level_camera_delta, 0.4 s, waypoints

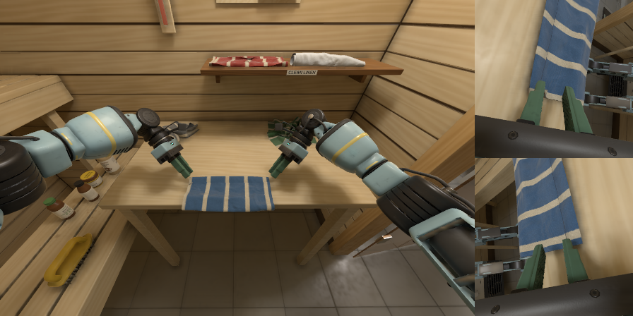R 127 407 378, -58 73 -36, -1 44 90, 25. L -174 406 377, 58 74 -35, 0 -43 -90, 25. Base. Head 0 42. Camera 1263, 0 67 74, 100 0 0

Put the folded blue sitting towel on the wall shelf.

R498490493515501502500 L499489494514500499500 B500500500 E499500
